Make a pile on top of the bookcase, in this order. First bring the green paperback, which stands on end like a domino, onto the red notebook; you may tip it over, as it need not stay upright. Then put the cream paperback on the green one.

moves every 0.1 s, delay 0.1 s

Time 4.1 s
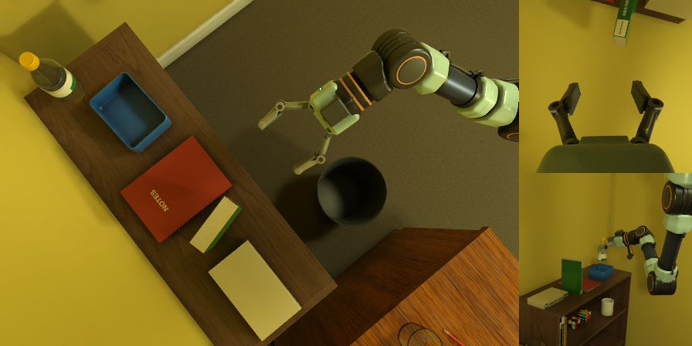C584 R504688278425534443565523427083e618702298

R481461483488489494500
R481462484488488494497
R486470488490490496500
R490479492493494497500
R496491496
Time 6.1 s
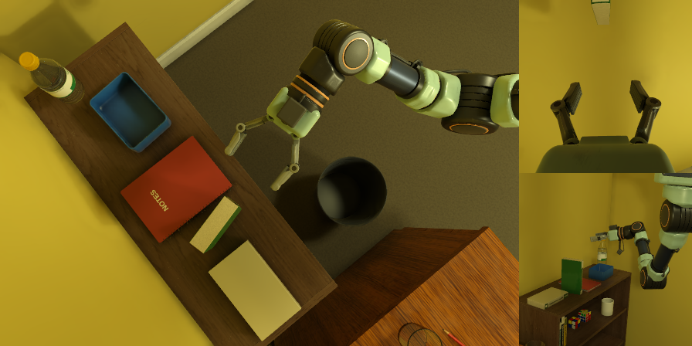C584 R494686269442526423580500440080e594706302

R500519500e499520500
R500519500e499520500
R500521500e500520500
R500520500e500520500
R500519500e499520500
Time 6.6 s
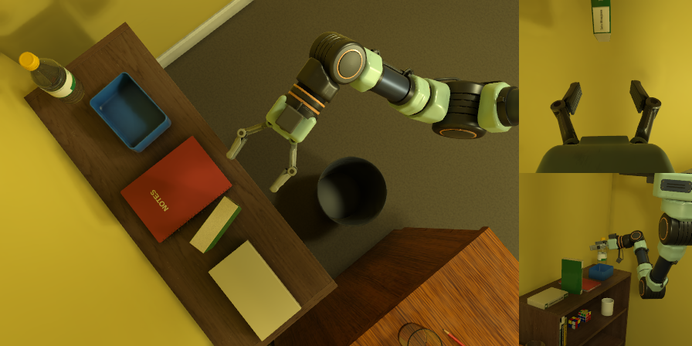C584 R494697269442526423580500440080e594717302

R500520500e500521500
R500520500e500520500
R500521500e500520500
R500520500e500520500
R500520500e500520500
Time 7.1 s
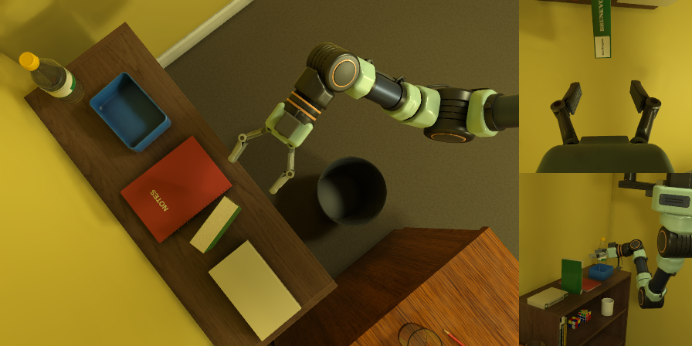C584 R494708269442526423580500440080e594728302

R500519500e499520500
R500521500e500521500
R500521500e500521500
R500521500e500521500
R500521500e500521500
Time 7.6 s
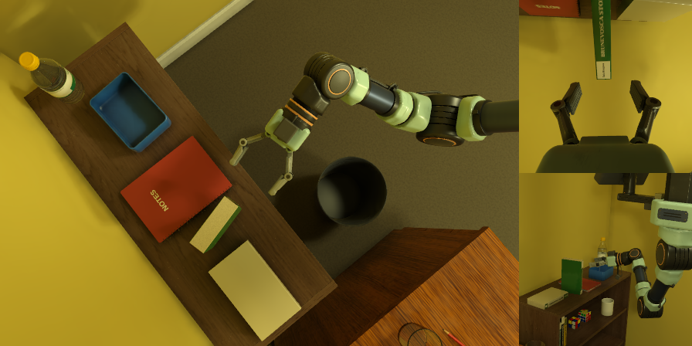C584 R494719269442526423580500440080e594740302

R500519500e500520500
R500519500e499520500
R500520500e499520500
R500519500e499520500
R500516500e498519501
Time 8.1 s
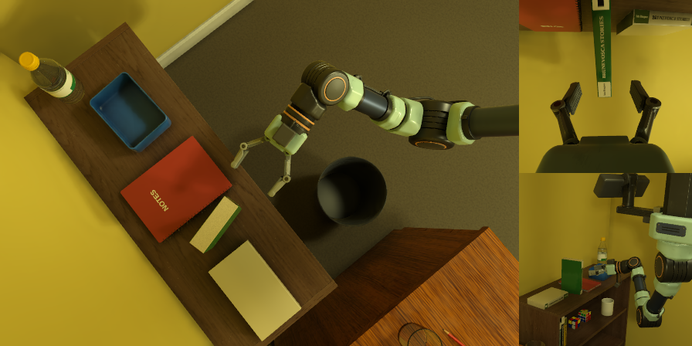C584 R494731269442526423580500440080e594751302

R500511500e498515501
R500507500e499509500
hold
hold
hold
hold
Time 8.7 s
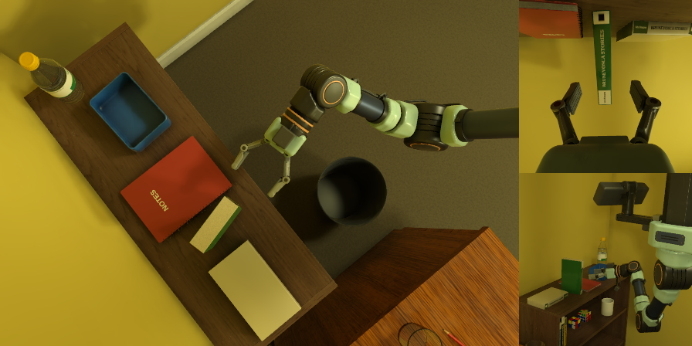C584 R494735269442526423580500440080e593758302

hold
R494504494500499500494
R488506487500499500484
R484507482500499500500
R483508480500499500487
R484508481
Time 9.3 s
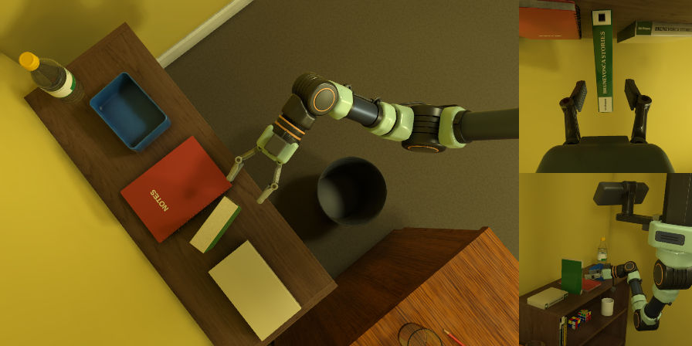C584 R490737265443526422581500441064e591756301

R486507482500500500491
R490505485
R493503489
R496502495
hold
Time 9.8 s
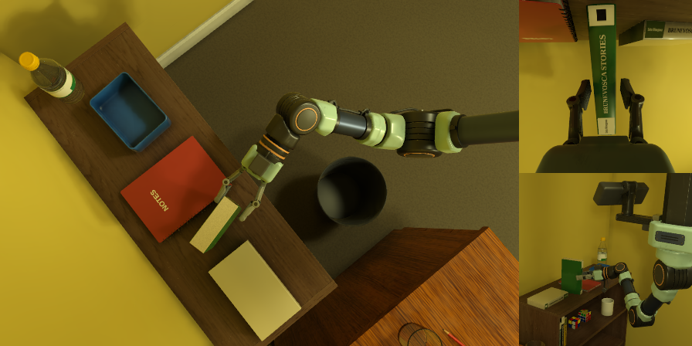C584 R483740256444526421581500442050e587753297

R500500500
R500500500500500500460
R500500500500500500460
R500500500500500500460
R500500500500500500463
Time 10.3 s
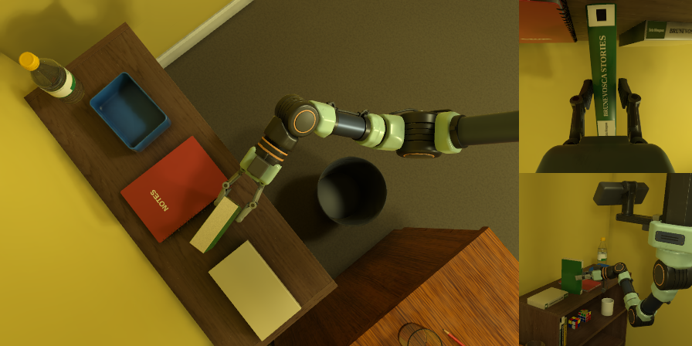C584 R483740255444526421581500442037e587753297

hold
hold
hold
hold
R499492500503499501500
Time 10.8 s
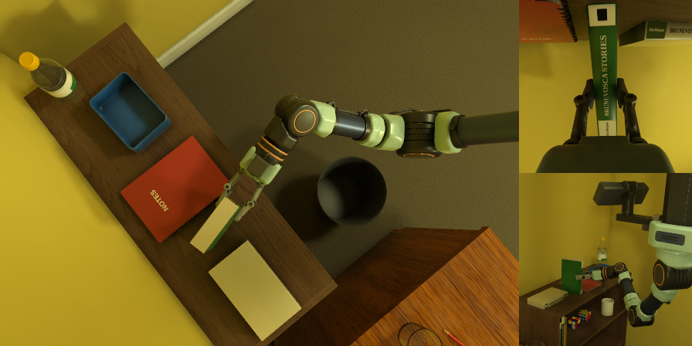C584 R483740255444526421581500442034e587753297

R498484501507499503500
R495474502510498507500
R494471503512497508500
R493475503514497509500
R492485503514496509500
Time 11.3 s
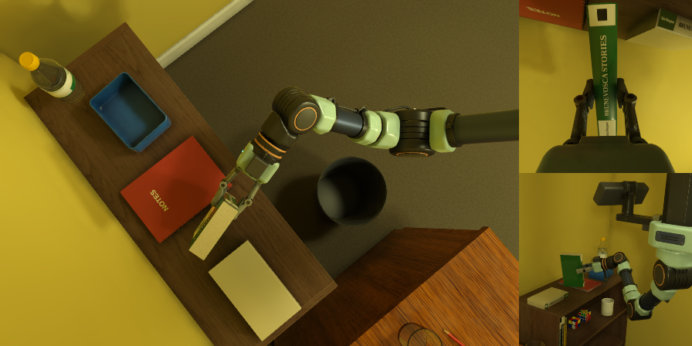C584 R481730256444535425582518446034e581748297

R491492504514496509500
R490495505514497509500
R490498504514497509500
R490500504514497509500
R490501505514497509500
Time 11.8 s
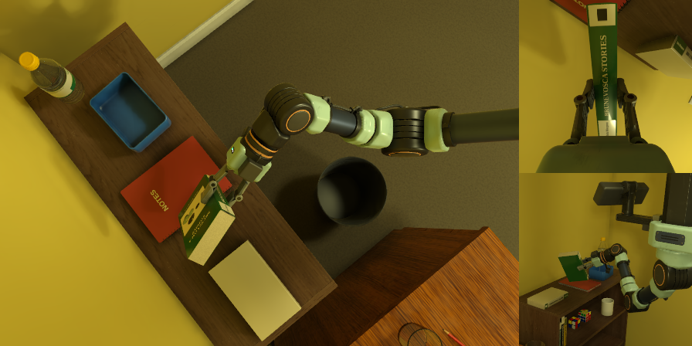C584 R476727259442546433581545461034e574741296

R490502505514497509500
R490503505514497509500
R489502505514497509500
R489503505515497508500
R489503505515497508500
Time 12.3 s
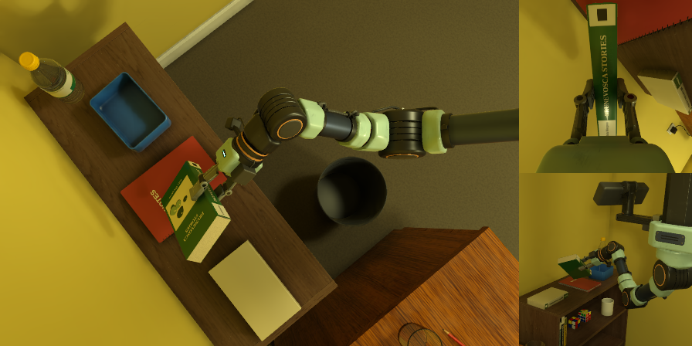C584 R470729261438554443573566482034e572738294

R489503505514497509500
R490503505514497509500
R490504505514497509500
R489504505515497509500
R488506505514497509500
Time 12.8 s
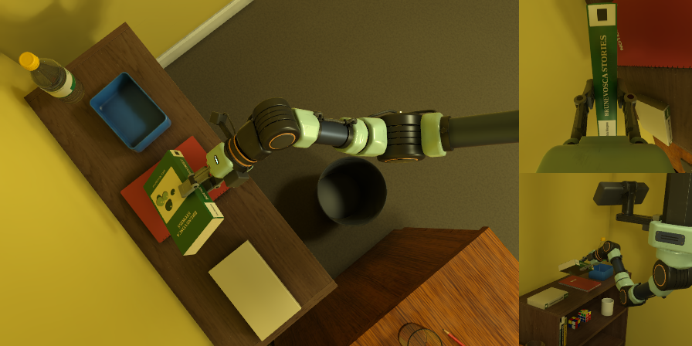C584 R464731264432558456562578507034e570736292

R487508505514497509500
R487512506515497509500
R486515507514498508500
R488515506511498507500
R492511504507498505500
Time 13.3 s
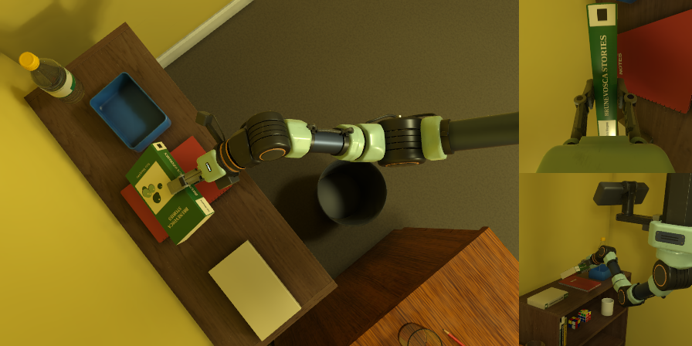C584 R457738267425558468549581532034e570735290

R496506502504499503500
hold
hold
R500499500
hold
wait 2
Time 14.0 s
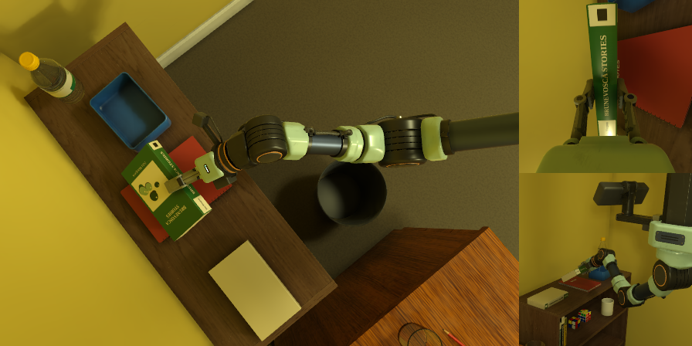C584 R455741268423557470545581538034e571736289

R499498500
hold
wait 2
R499503500
R498507500
R498509499
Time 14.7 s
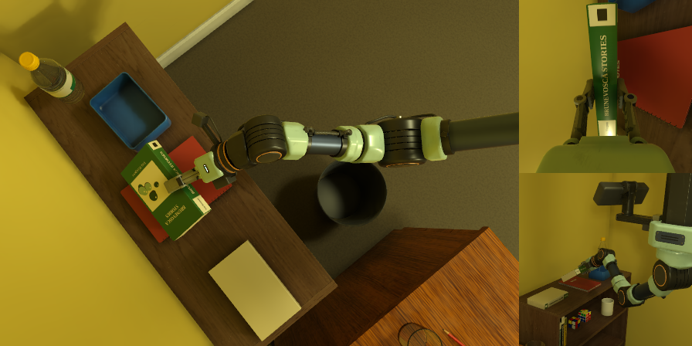C584 R455741268423557470545581537034e570736289

R498510499500500500514
R498507499502500498500
R499506500503500496530
R499508500504500494500
R499512500506500493500
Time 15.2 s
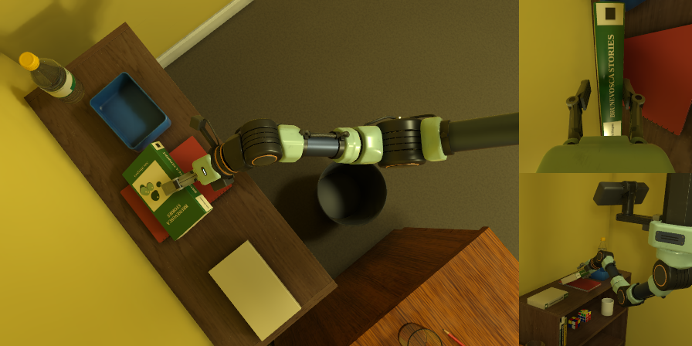C584 R454746268425560472548579539057e570735289

R502512502506500493500
R506511505505501494500
R511507509
R513502511
R513500511
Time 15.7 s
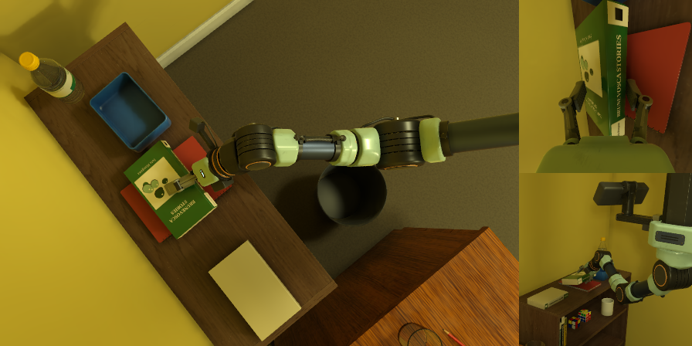C584 R456752270432569478556569545066e569734288

R509499508
R505501504
hold
R500500500
hold
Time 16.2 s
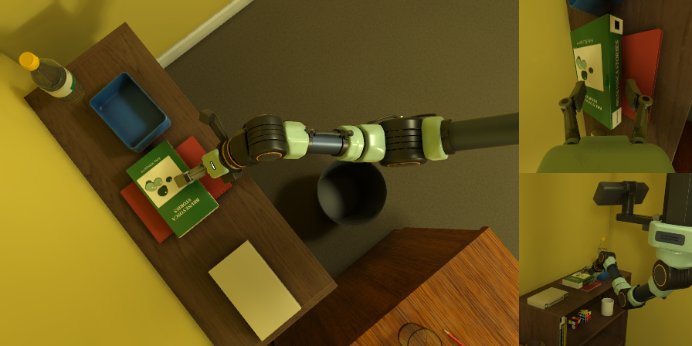C584 R460752273432569478556569545066e572738290

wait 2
R502489498500499499497
R504478494500499499487
R507472483499498498500
R511474470499497496484
R511484460499497495500
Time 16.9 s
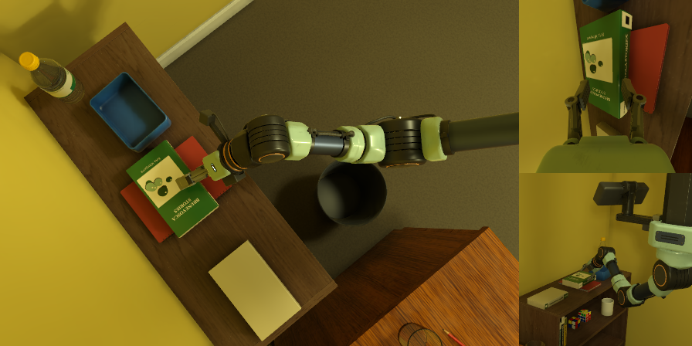C584 R462744270433570476556569546053e570736288

R511495452499497496485
R512502448498497496500
R512503449498497495486
R511503449499496495500
R511503449499496496486
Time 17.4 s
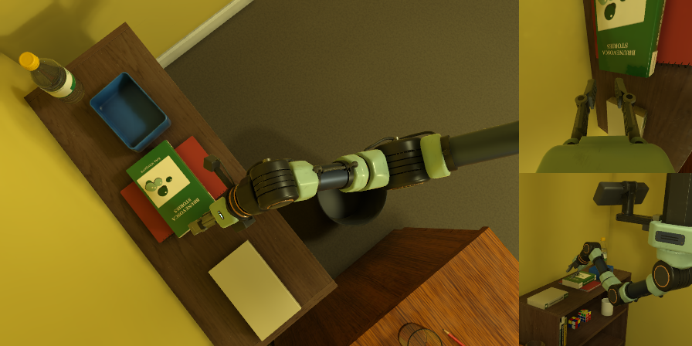C584 R469740245441575471559565548027e569732277

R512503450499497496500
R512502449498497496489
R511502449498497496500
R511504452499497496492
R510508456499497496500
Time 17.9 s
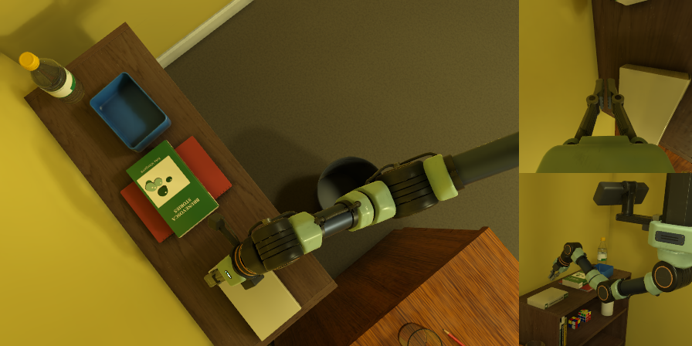C584 R475742216449579466561561550004e570726263

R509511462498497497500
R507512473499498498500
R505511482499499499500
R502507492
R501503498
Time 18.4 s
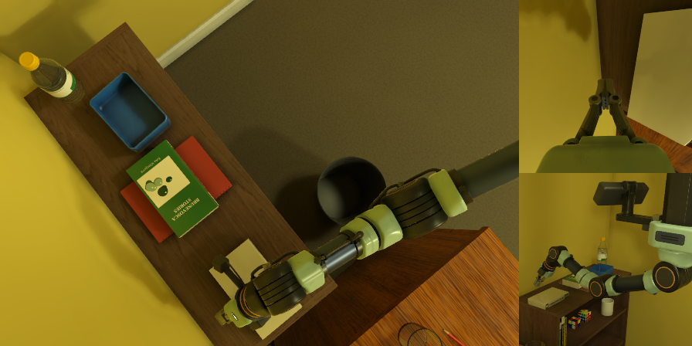C584 R480747198454581463562559551000e571721255

hold
hold
R504500509
R509501518500499500500
R512506524
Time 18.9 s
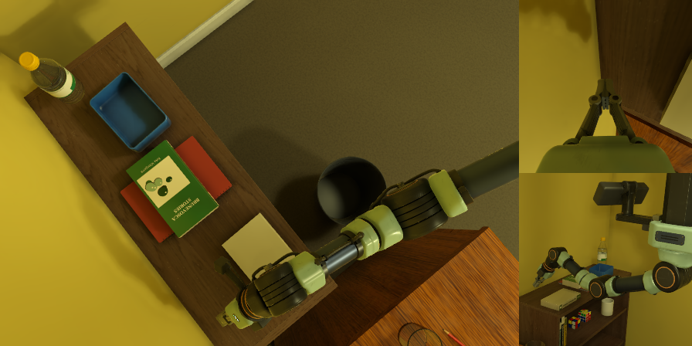C584 R480748199454581462562559551000e572723255

R511511523500499499500
R507518515
R503523506
R505518504
R510510509
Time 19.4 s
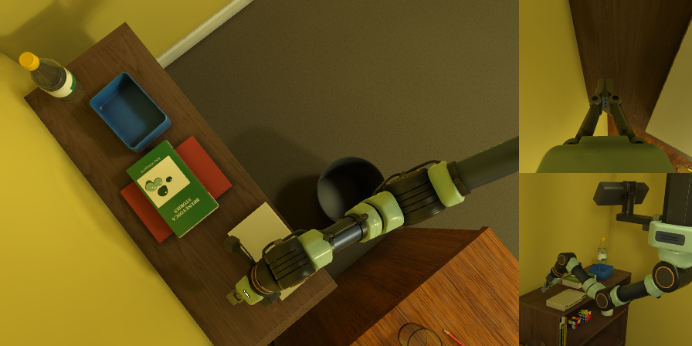C584 R485755208455581462562559552000e576734261

R516504513
R519502516
R522501518
R523500520
R523500519
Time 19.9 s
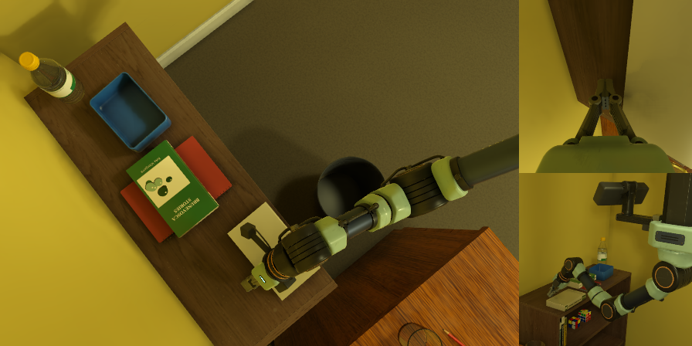C584 R494758215455581462562559552000e583744266

R520501517
R515501513
R510501509
R505500505
R502500501
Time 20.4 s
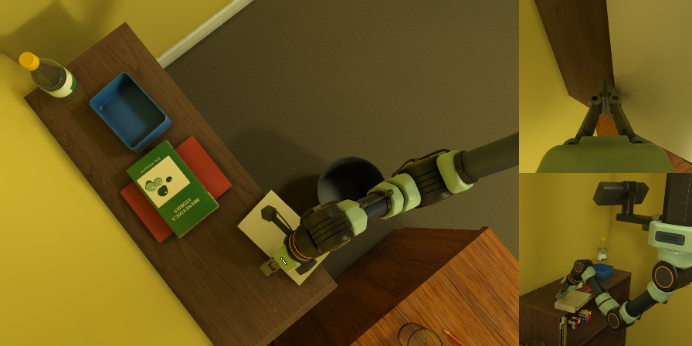C584 R503758223455581462562559552000e589752271

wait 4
R501501500
hold
hold
R499491499498499503500
R499481499495499507510
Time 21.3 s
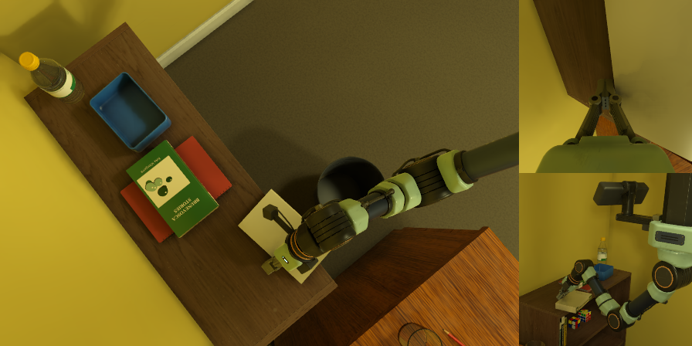C584 R504758224455581462562559552000e590752271

R502475505491500510507
R509476513489500512511
R518484524489500514500
R525493532488500514514
R530498537488500514500
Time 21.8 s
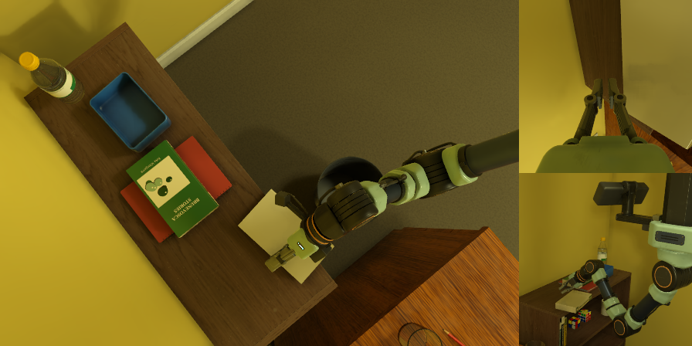C584 R507747229442564450548577542011e597759277

R531499539488500514511
R530499538488500514500
R529500537488500514514
R525507531488500514500
R520515525488500514521
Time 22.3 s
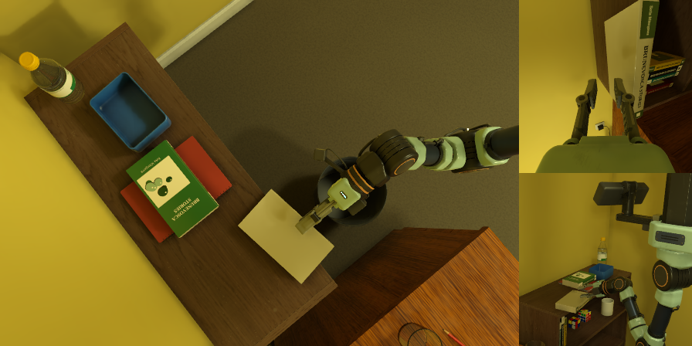C584 R524746249429535439526594523033e626771291

R511524515488500514500
R503531507489500513518
R499530502491501510500
R499523501494501507500
R500513500497500504500
